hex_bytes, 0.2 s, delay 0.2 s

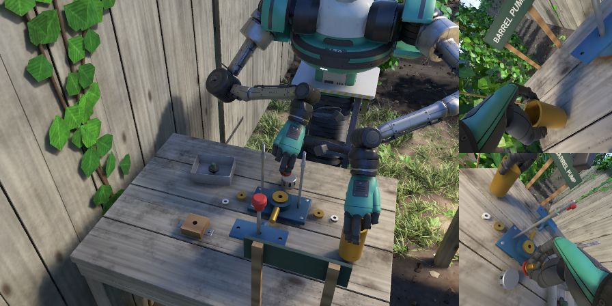R 145 739 860, -18 98 8, -35 1 -94, 4, tips 15 35 124, 24 56 126, 6 53 125, -10 43 56, -22 42 51. L 281 726 611, 18 98 -6, 36 -1 93, 49, tips 15 -13 124, 24 -78 126, 7 -77 125, -11 -43 56, -22 -41 51. Base. Camera 833, -2 62 78, 100 3 0

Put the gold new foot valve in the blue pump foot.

80691A805800800800FFF8008008008008008007FA811806800800800800800800800800800800800800A46800800800800800800800800800800800800800800800800800800
